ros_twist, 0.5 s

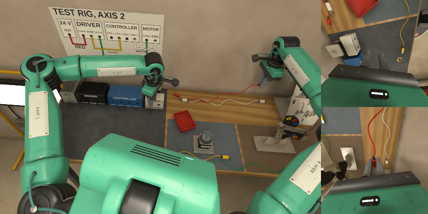R 721 -427 227, -1 0 -100, 97 26 -1, 12. L 562 67 185, 0 1 -100, -96 27 1, 26. Base. Camera 2 -24 863, 62 6 -79, 15 -99 4

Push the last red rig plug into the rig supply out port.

right_twist: {linear: {x: 0.044, y: 0.111, z: -0.001}, angular: {x: 0.00, y: 0.00, z: 0.10}}
right_gripper: {position: 0.000}
left_twist: {linear: {x: 0.000, y: 0.000, z: 0.000}, angular: {x: 0.00, y: 0.00, z: 0.00}}
left_gripper: {position: 0.026}
cmd_vel: {linear: {x: -0.003, y: -0.038}, angular: {z: -0.106}}
